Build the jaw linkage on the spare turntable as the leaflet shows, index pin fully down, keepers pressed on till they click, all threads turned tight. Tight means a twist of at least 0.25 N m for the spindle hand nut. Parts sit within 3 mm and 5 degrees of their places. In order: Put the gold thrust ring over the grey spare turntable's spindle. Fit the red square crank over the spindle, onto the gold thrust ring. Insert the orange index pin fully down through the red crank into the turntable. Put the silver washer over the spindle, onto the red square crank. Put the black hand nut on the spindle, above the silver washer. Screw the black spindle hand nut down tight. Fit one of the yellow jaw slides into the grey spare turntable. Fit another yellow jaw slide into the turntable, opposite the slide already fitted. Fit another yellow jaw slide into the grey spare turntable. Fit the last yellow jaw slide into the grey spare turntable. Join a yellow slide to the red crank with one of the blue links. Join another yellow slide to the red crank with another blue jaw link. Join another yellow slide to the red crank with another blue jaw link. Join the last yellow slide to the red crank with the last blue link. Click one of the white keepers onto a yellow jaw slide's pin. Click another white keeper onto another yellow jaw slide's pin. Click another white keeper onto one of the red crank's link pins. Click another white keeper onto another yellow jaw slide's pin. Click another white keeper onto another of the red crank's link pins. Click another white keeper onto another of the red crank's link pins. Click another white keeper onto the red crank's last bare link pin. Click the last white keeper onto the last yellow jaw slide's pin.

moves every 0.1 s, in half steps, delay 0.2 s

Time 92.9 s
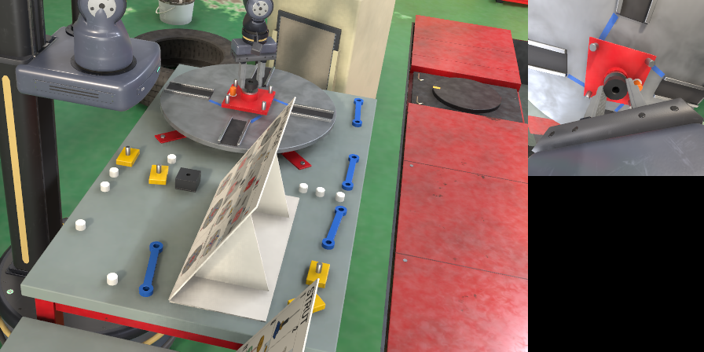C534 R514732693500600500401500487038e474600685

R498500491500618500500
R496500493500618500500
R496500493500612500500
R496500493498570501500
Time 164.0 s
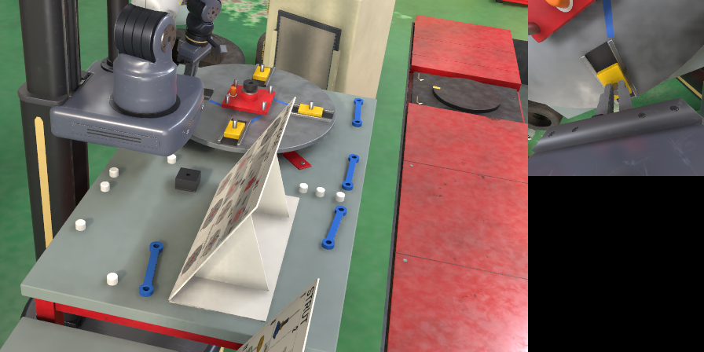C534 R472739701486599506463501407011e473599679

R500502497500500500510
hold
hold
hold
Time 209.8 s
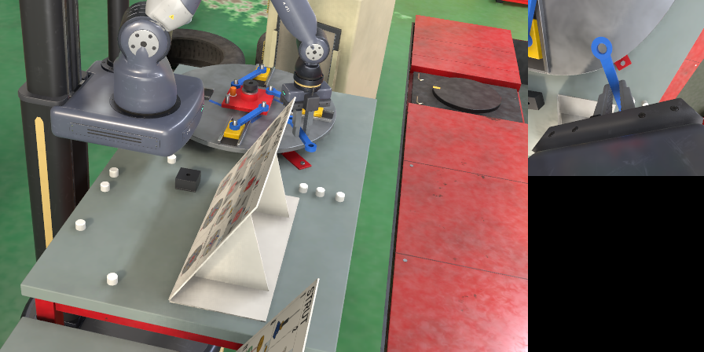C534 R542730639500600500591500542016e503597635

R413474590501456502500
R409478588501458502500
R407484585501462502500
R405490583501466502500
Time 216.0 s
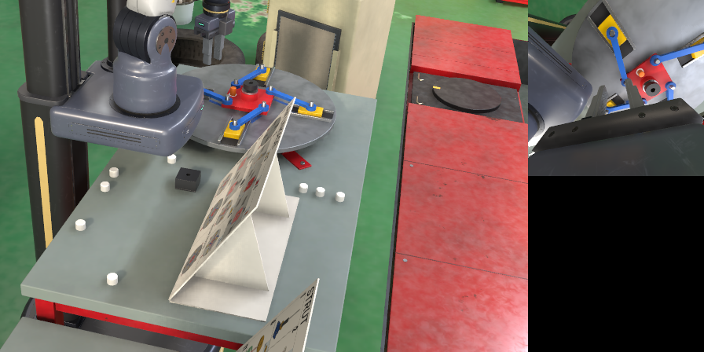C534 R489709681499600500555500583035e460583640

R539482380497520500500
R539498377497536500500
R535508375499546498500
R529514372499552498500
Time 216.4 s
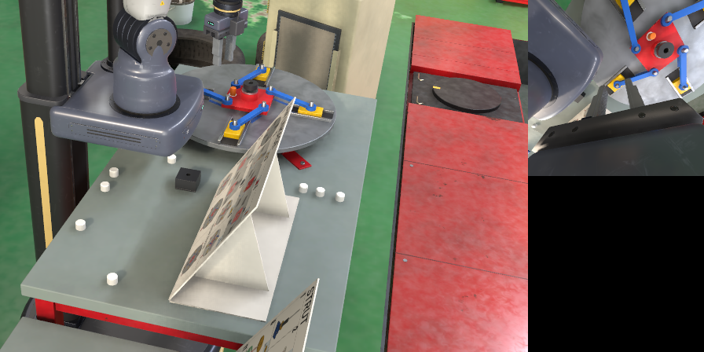C534 R497703657499600501567500575035e450582627

R521516374497558500500
R515516371497564500500
R506516368497566500500
R496516369497568500500
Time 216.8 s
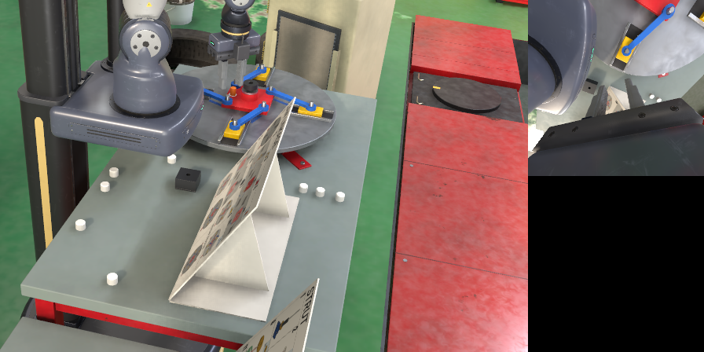C534 R501706631499600502591500541035e450582629

R484518373496568498500
R474520374496566501500
R464522377496560501500
R456526378496558501500
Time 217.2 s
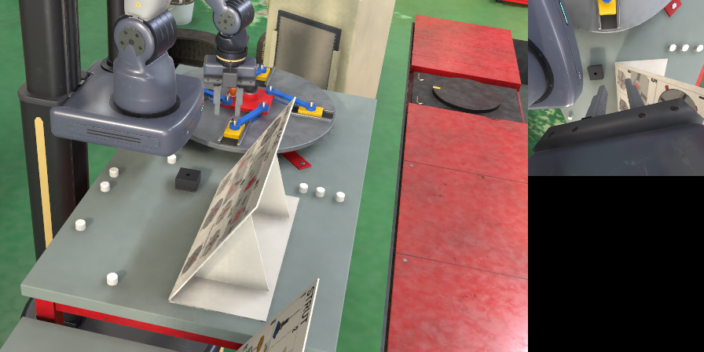C534 R498710604500600502600500493035e457582626

R450530383497552500500
R447534385498546501500
R441538388497532503500
R442538392497518503500
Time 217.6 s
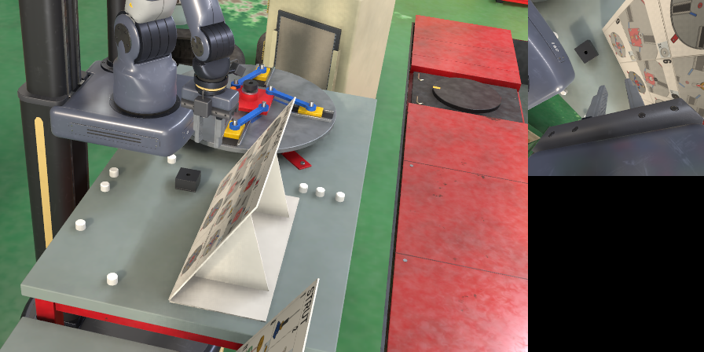C534 R488716580501600501590500455035e464584612

R439540392
R438542393
R436546394
R436546397
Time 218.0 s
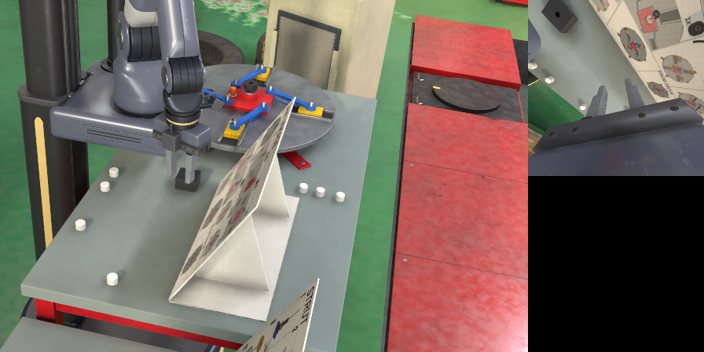C534 R476724557500600501586500448035e464590592

R436544400
R437546402
R439544407
R444542416
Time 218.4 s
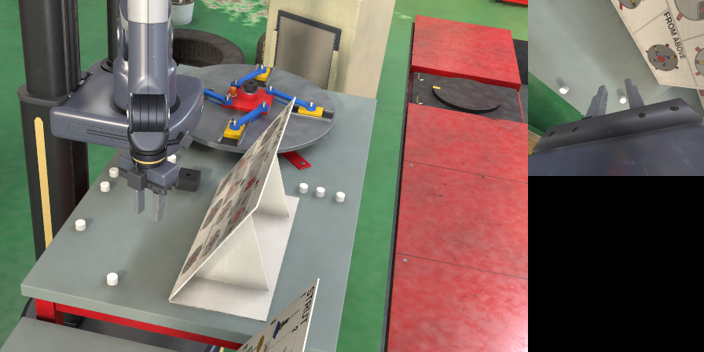C534 R463733536500600501586500448035e458600574

R457534435
R468526451
R481516471497502500500
R489510483
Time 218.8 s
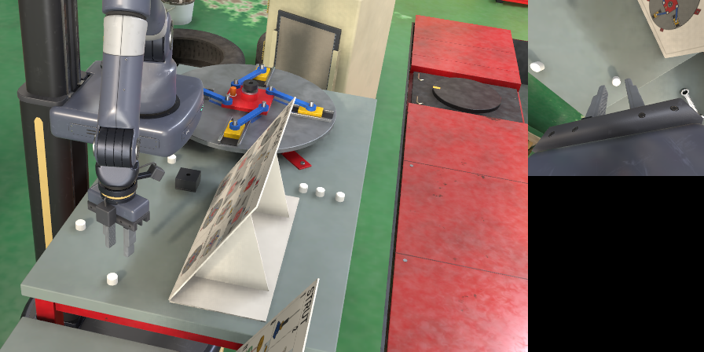C534 R453740521500600501586500449035e453609563

R495504494
hold
hold
hold
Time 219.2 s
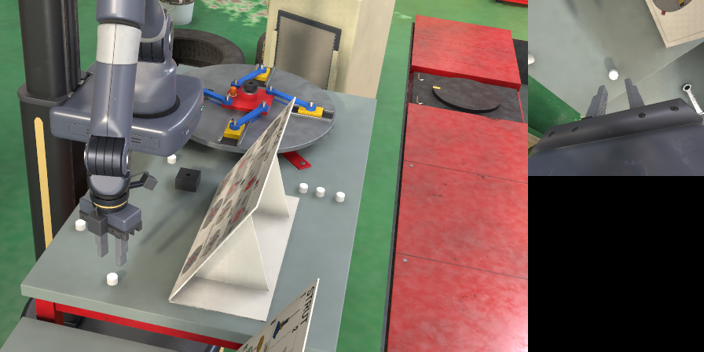C534 R452741519500600500585500448035e452611562

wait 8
R501510504
R499522506
R498538507501498502500
R496550508
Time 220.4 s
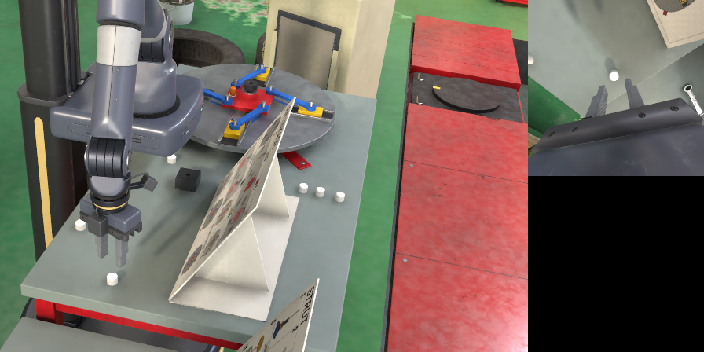C534 R452744519500600500585500448035e452612561

R498550507
R501538504
R501524502
R501516502
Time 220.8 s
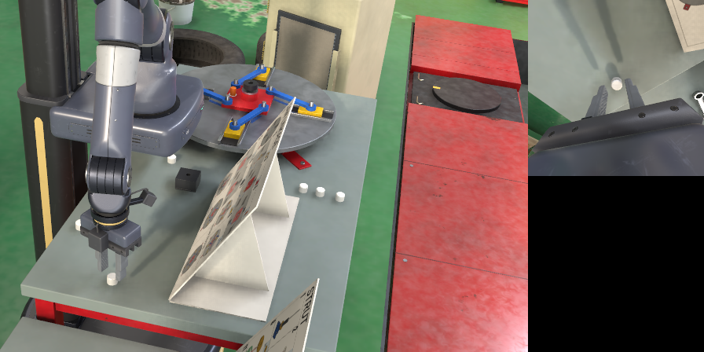C534 R451754520500600501586500449035e452619555

hold
hold
R498498501498500501465
hold
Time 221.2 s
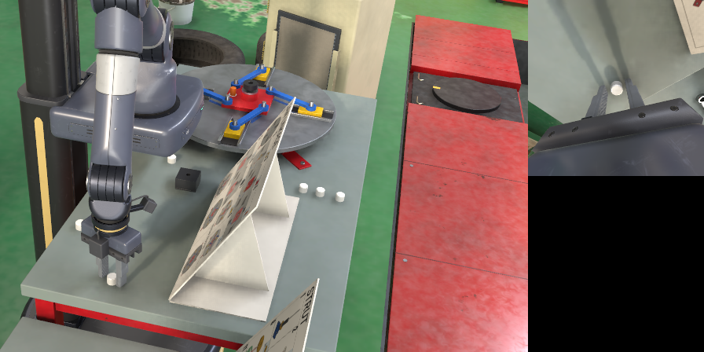C534 R451756520500600501586500449035e452621554

hold
hold
hold
hold
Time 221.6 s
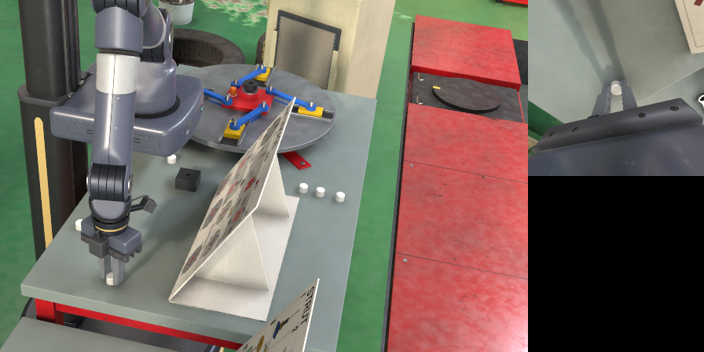C534 R451756520499600500586501449020e452620554

R501498502
R501486502
R501470502
R501458502
R500454500
R500462500
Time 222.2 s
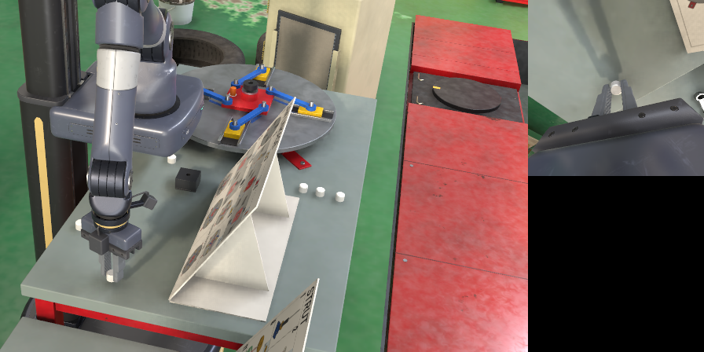C534 R451752520499600500586501449020e452616557

R500476500
R501488502
hold
hold
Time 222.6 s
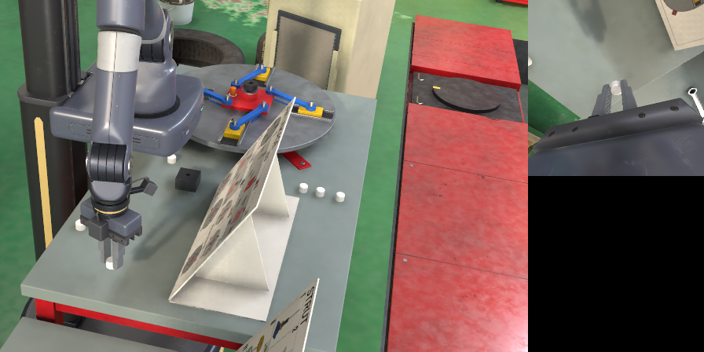C534 R451745520499600500586501448020e452612560

hold
R507494512
R517486527
R538472546500504500500
R555460561500508500500
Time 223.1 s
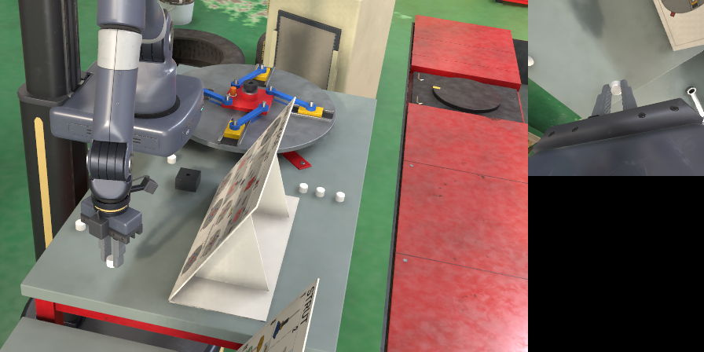C534 R452744522499600500586501449020e453611562

R571450571502510499500
R581446573502510499500
R587444574502514499500
R586444577502516499500
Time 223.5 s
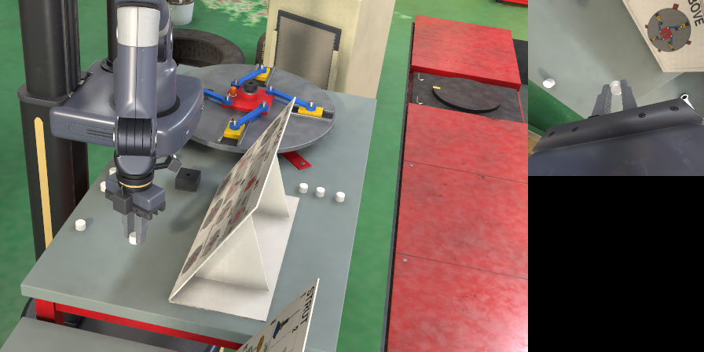C534 R465735535499600500583501444020e462600574

R582446580502516499500
R580448584502518499500
R573454592502518499500
R566460599502518499500
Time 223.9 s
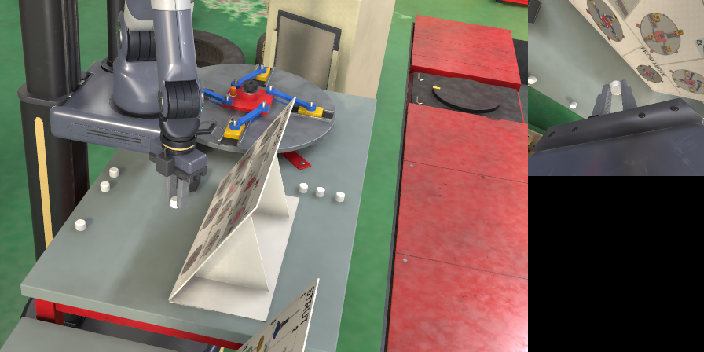C534 R483723552499600500576500434020e469591593

R558466605502518499500
R553470612502520499500
R545474618503520497500
R540480620503518497500
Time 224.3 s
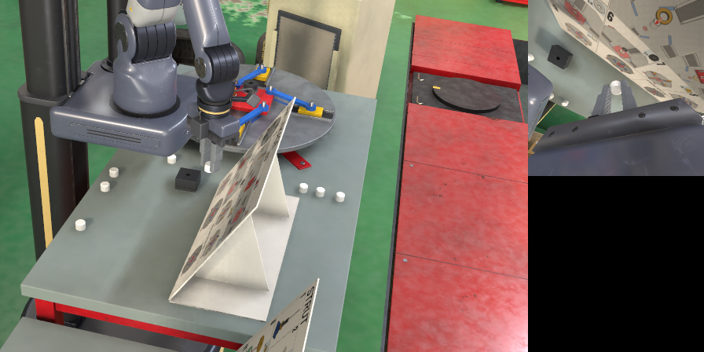C534 R497715573499600499566500425020e469585610

R537488620503516500500
R534494623503516500500
R529500624504514499500
R526508623503512497500
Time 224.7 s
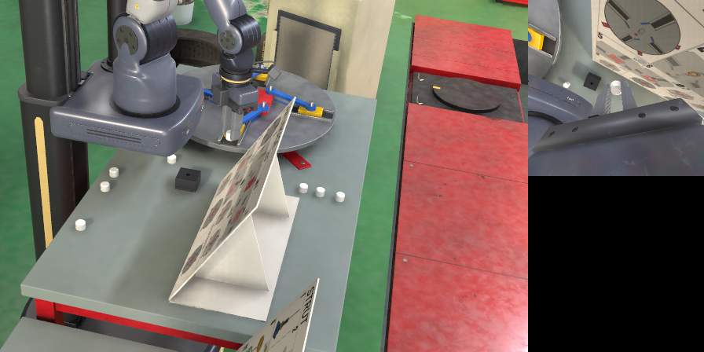C534 R505712599499600499555500417020e465583623

R522524622502510499500
R519540617503506500500
R509556609
R497568601
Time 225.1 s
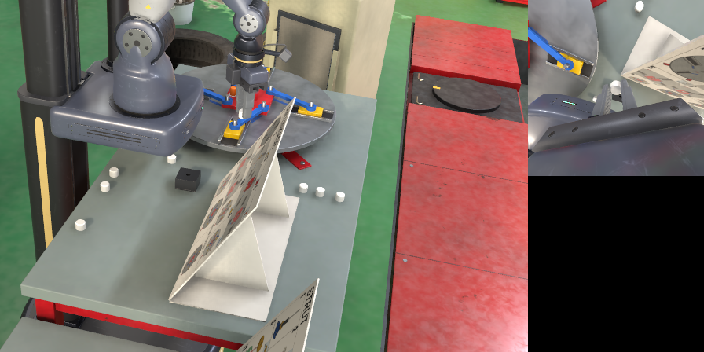C534 R510715624500600499548499412020e471584628

R483558584
R476542569
R477524550
R481514534
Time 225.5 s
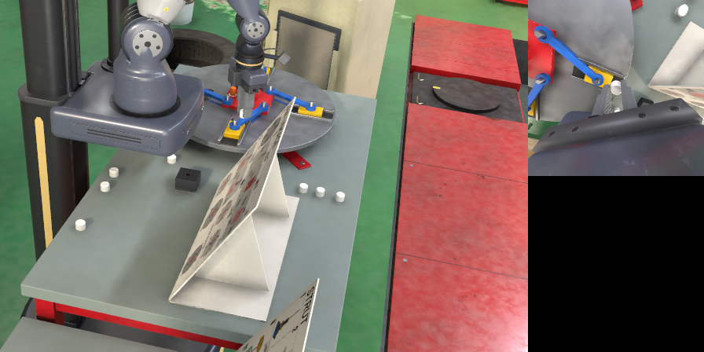C534 R509727644500600499548499412020e486589639

R490512516
R497512503
R499508498
hold
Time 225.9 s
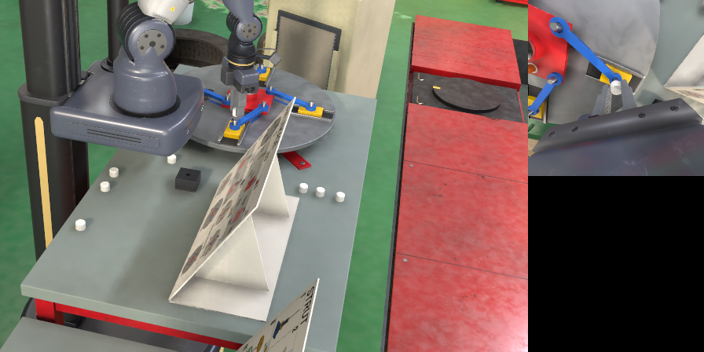C534 R506731651500600500548500412020e489591643

R500500500
hold
hold
hold
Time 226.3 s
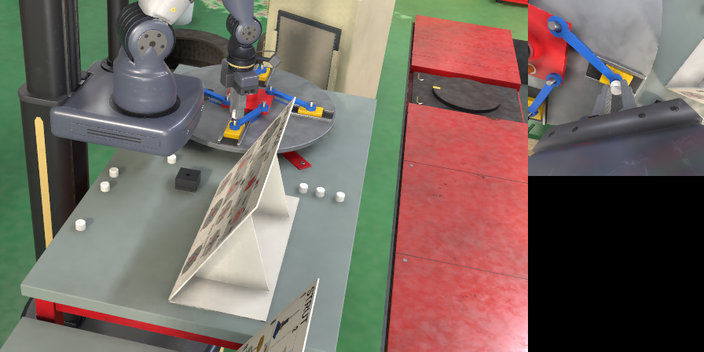C534 R506732651500600500548500412020e489591644

R499500496
hold
R497500497
hold
hold
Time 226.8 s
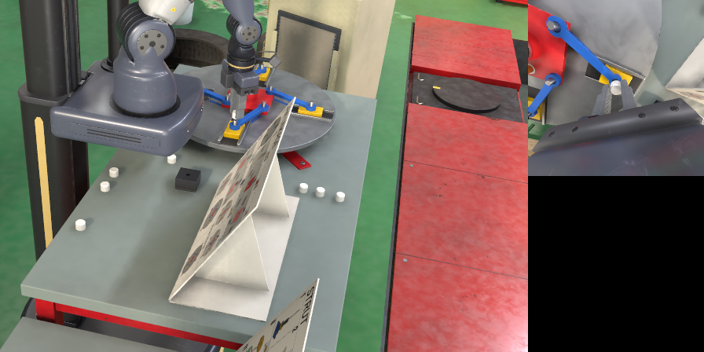C534 R506732650500600500548500412020e489591644

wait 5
R498504501
R498508501
R499510498
R499508498
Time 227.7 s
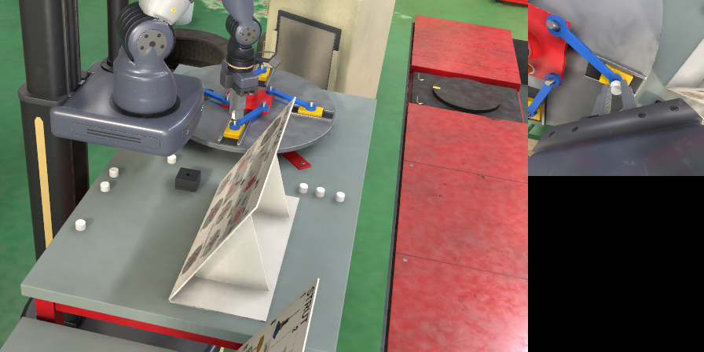C534 R506733651500600500548500412020e491592644

R499508498
R499508498
R499508498
R499510498
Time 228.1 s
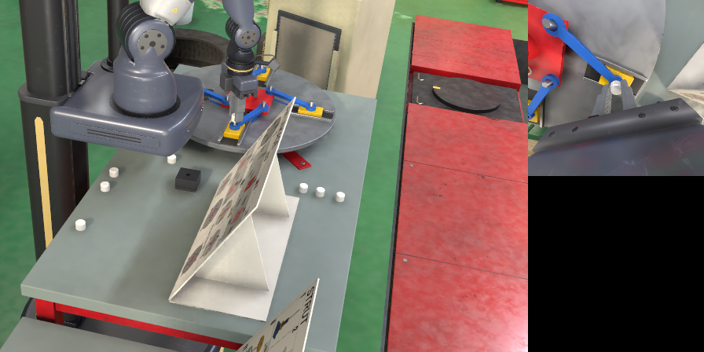C534 R506735651500600500548500412020e493593645

R499512498
R499510498
R499510498
R499510498
